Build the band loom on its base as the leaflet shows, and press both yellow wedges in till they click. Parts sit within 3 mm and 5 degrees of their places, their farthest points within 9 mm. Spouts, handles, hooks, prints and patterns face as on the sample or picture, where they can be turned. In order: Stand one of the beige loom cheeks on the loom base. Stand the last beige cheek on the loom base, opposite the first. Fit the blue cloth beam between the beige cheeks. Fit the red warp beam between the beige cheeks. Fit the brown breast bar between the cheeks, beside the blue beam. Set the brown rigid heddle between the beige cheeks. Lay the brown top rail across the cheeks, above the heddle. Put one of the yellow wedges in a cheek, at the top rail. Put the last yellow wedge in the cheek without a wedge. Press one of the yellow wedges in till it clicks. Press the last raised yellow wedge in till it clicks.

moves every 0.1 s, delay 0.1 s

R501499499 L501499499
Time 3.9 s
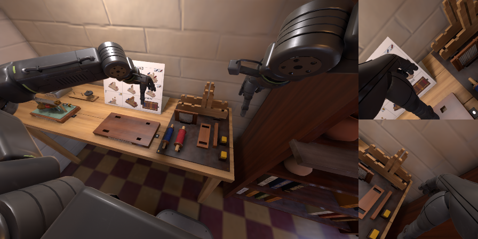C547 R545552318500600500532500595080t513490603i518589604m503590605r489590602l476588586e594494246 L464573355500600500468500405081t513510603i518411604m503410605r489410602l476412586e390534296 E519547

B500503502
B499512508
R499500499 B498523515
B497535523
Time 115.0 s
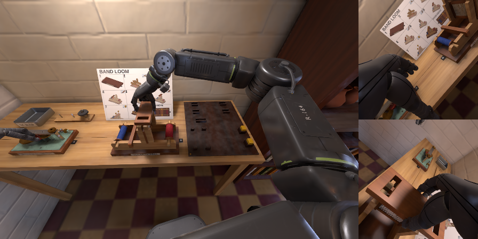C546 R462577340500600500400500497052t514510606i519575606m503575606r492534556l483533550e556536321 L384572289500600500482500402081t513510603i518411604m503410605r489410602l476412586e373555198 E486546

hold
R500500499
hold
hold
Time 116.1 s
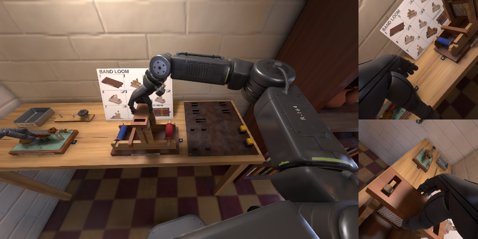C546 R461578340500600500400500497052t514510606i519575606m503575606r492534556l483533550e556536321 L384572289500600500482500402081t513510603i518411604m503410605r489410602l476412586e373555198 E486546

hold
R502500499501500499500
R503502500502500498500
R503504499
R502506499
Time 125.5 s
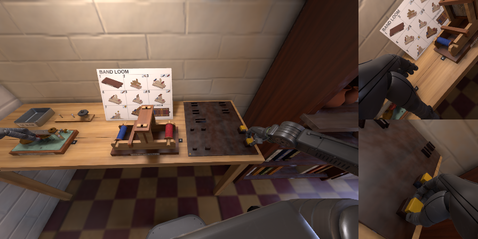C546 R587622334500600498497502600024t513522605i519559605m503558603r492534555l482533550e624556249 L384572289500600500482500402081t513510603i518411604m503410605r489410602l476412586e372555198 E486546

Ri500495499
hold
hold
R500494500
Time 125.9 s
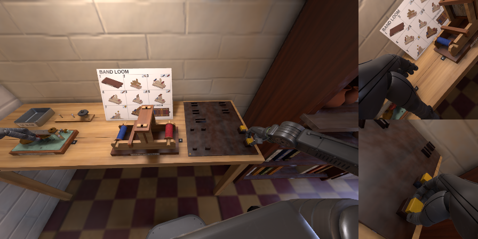C546 R587622334500600498497502600024t512522606i519558605m503559603r492534555l482533550e624556249 L384572289500600500482500402081t513510603i518411604m503410605r489410602l476412586e372555198 E486546

R500487500e500504495
R500479500
R497474499
R488470498
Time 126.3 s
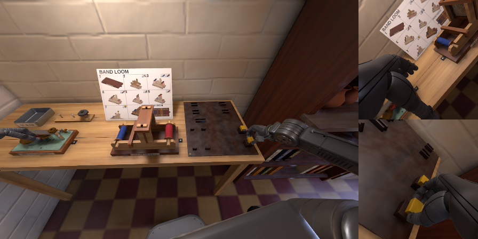C546 R586617334500600499497501600024t511522606i519558605m503559603r492534555l482533550e624557247 L384572289500600500482500402081t513510603i518411604m503410605r489410602l476412586e372555198 E486546

R476469497
R461467497
R450466497499500501500
R441466496
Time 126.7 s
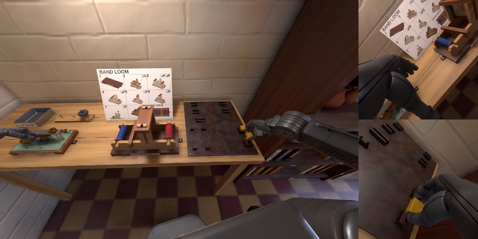C546 R577607333500600498497502600024t511522606i519558605m503559603r492534555l482533550e624556252 L384572289500600500482500402081t513510603i518411604m503410605r489410602l476412586e372555198 E486546

R437467496
R434468495
R432469495499500500500
R432470495
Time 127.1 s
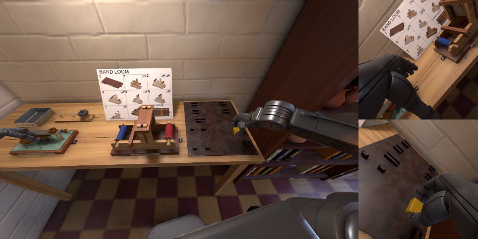C546 R554596332500600497497503600024t511522606i519558605m503559603r492534555l482533550e621551268 L384572289500600500482500402081t513510603i518411604m503410605r489410602l476412586e372555198 E486546

R431471495498500501500e467469571
R431472494e460459568
R431473494498500501500e450448564
R431474494e442438557
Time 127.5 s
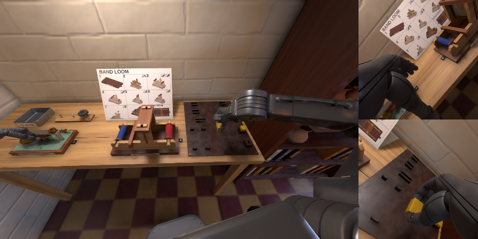C546 R535588331499600496497504600024t511522606i519558605m503559603r492534555l482533550e610539290 L384572289500600500482500402081t513510603i518411604m503410605r489410602l476412586e372555198 E486546

R431475495e434432547
R431475494499500501500e427427534
R431476495e422429523
R431476495499501501500e419432512
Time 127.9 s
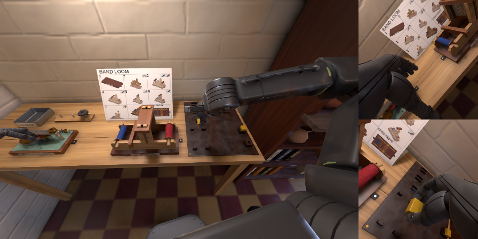C546 R513581329499600494498506600024t511522606i519558605m503559603r492534555l482533550e589518303 L384572289500600500482500402081t513510603i518411604m503410605r489410602l476412586e372555198 E486546

R430478495e417441504
R429479495499501501500e419452499
R429481495499500501500e424468499
R429482495e429482501
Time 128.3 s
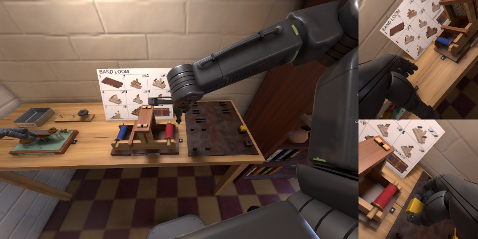C546 R488573328499600493499507600024t511522606i519558605m503559603r492534555l482533550e564501304 L384572289500600500482500402081t513510603i518411604m503410605r489410602l476412586e373555198 E486546

R431485494499499501500e431487497
R436490494e435490493
R443494495499500501500e442495493
R454500496e454501496
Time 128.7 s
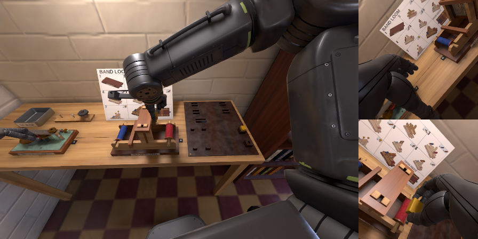C546 R471570327499600492499508600024t511522606i519558605m503559603r492534555l482533550e543497302 L384572289500600500482500402081t513510603i518411604m503410605r489410602l476412586e373555198 E486546

R465504497
R479505498
hold
hold
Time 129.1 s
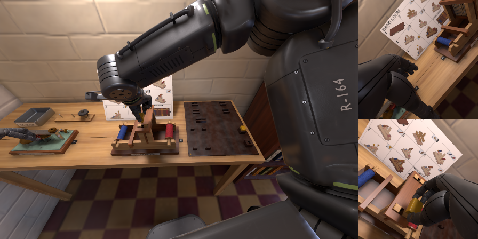C546 R461572326498600492499508600024t511522606i519558605m503559603r492534555l482533550e534499302 L385572289500600500482500402081t513510603i518411604m503410605r489410602l476412586e373555198 E486546

hold
R501500499
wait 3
R503500500
hold
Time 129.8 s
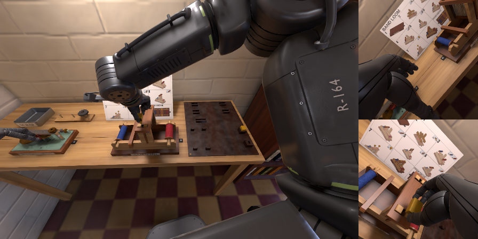C546 R461572326498600492499508600024t511522606i519558605m503559603r492534555l482533550e534499302 L384572289500600500482500402081t513510603i518411604m503410605r489410602l476412586e373555198 E486546

hold
R502499499
R502499499
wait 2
R501501499500501500500
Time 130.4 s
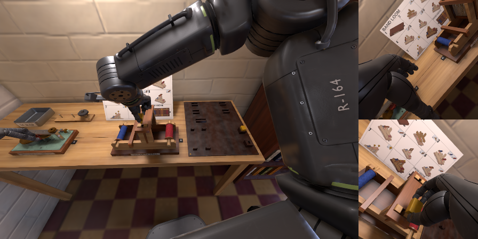C546 R461572326498600492499508600024t511522606i519558605m503559603r492534555l482533550e534499302 L384572289500600500482500402081t513510603i518411604m503410605r489410602l476412586e373555198 E486546

R500503499499502500500
R500505499
R501507499
R501507499
R502507499
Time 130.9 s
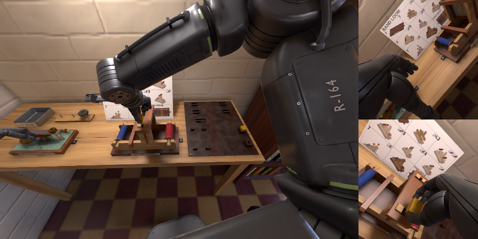C546 R461574326498600491500509600024t511522606i519558605m503559603r492534555l482533550e533500303 L384572289500600500482500402081t513510603i518411604m503410605r489410602l476412586e373555198 E486546

R501507499
R501507499
R501505499
hold
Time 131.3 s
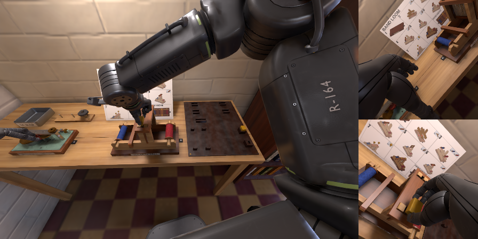C546 R461576326498600491500509600024t511522606i519558605m503559603r492534555l482533550e533501303 L384572289500600500482500402081t513510603i518411604m503410605r489410602l476412586e373555198 E486546

hold
hold
hold
R502504499
R502509499
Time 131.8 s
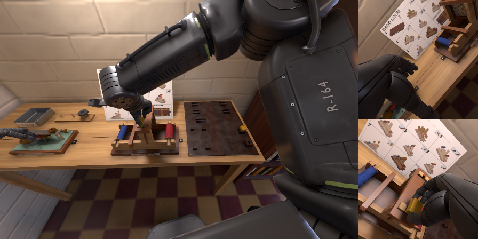C546 R461577326498600491501509600024t511522606i519558605m503559603r492534555l482533550e533501304 L384572289500600500482500402081t513510603i518411604m503410605r489410602l476412586e373555198 E486546

R502512499
R501512499
R501508499
hold
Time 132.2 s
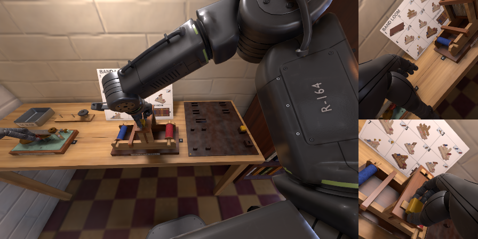C546 R461580326498600491501509600024t511522606i519558605m503559603r492534555l482533550e532502304 L384572289500600500482500402081t513510603i518411604m503410605r489410602l476412586e373555198 E486546

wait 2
Rt500505499i500498499m500498499
Rt500499500i500499500m500499500
Ri500501500m500501500
Rt500499500i500502500m500502500
Rt500498500i500503500m500503500
Rt500497499i500503500m500503500
